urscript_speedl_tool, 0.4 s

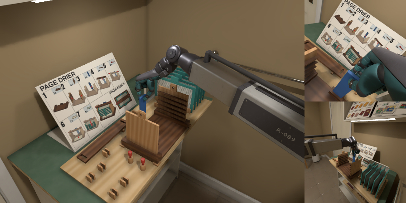R -32 510 760, -12 98 -15, -91 -5 41, 4, tips 15 38 122, 23 59 122, 6 56 122, -8 28 65, -17 32 56. Base. Camera 695, 1 57 82, 100 -2 0

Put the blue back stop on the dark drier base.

speedl(in_tool([-0.006, -0.003, 0.020, 0.00, 0.00, 0.00]), a=5)
rq_move(255)
set_thumb([0.001, 0.004, -0.002])
set_index([0.002, -0.001, -0.002])
set_middle([0.000, 0.000, 0.000])
set_ring([0.000, 0.000, 0.000])
set_little([0.000, 0.000, 0.000])
set_base([0.000, 0.000, 0.000])
